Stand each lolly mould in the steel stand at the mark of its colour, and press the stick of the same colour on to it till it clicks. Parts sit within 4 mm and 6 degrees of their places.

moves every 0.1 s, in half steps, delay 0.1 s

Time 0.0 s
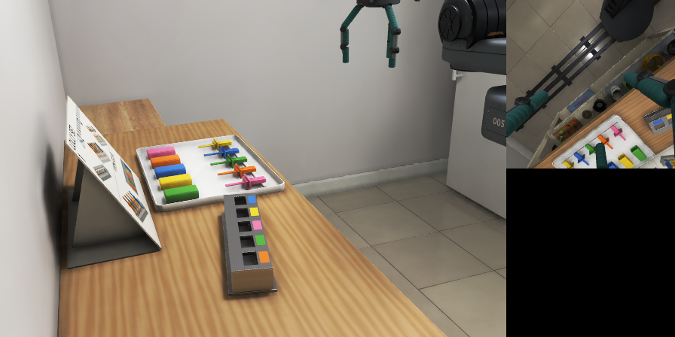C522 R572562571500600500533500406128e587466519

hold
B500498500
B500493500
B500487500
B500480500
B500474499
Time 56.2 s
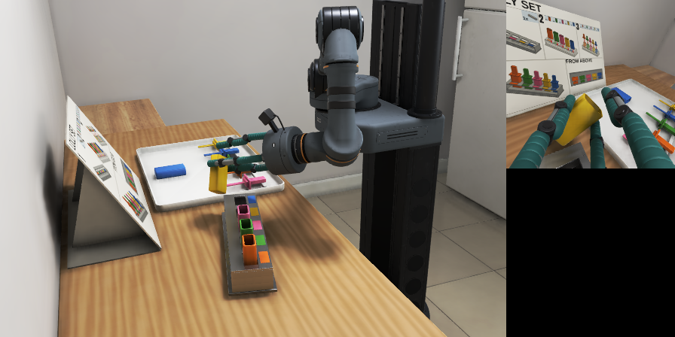C522 R479606528411521541504416554050e546536522

R520492461526474507500
R522494461526474507500
R524496459526472507500
R522498461526472505500
R522500461526474505500
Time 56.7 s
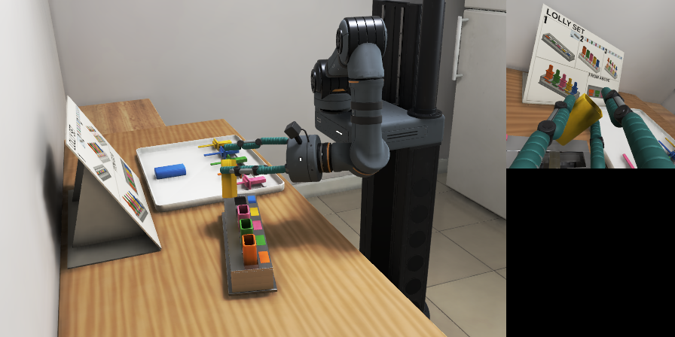C522 R485604517402508520498405531050e556541519

R522502461526474507500
R520508465526472507500
R517512471526474505500
R509514482522478503500
R504514492516484503500
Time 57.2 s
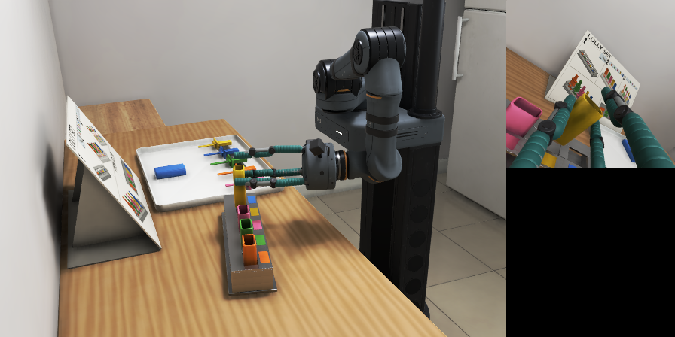C522 R490606508400501496499400506050e563547516

R500508498508492502500
hold
hold
hold
R500506500502500500500
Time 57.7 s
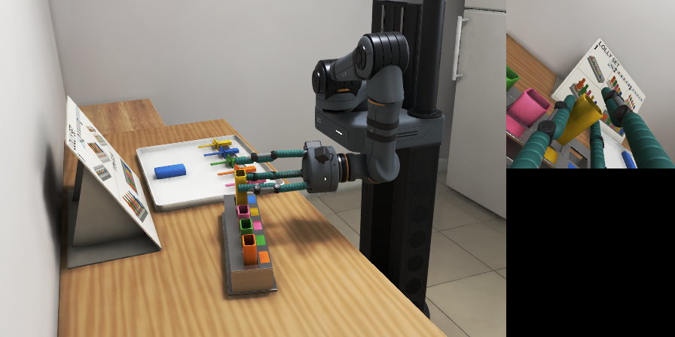C522 R491607507400500491500400500050e563548516

R498512498506500500500
R498516498
R500518500
R500526500
R500532500
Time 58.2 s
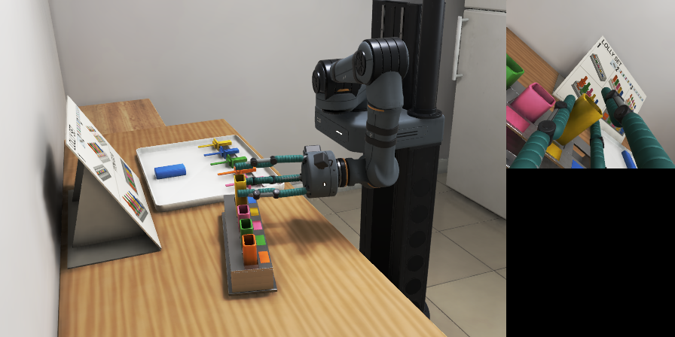C522 R490611507400501491500400497050e563553515

R500536500
R500536500500500498500
R500530500
R500520500
R500512500
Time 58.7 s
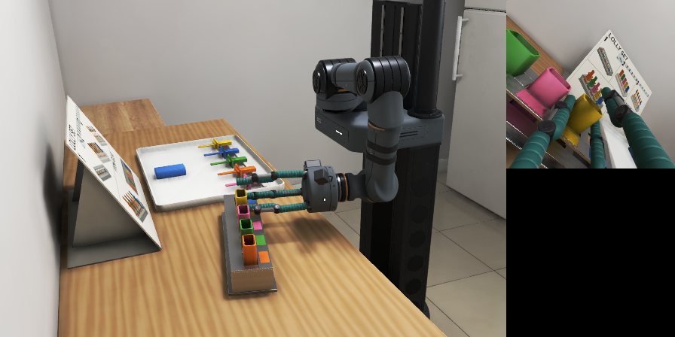C522 R490620507400501491499400497050e564561512

R500506500
hold
R500502500
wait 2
R500502500502500500510
R500502500502500498507
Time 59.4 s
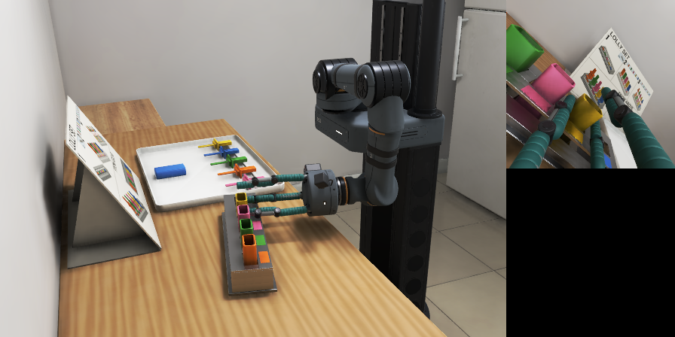C522 R490621507400501491500400498051e564562512

R500502500500500498500
hold
hold
hold
R522488501
R542476504500502500500
